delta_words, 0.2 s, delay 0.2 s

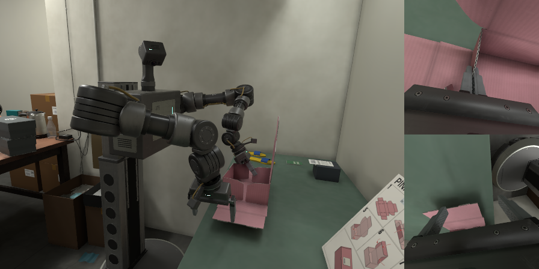R 48 408 663, 14 94 32, -95 4 31, 110. L 269 440 1087, 57 78 -27, -30 -11 -95, 2. Base. Camera 493, 1 23 97, 100 -3 0

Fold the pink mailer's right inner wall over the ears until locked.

R right 1 down 58 tipaway 0 L right 2 down 7 tipright 1 close 2 B500500500
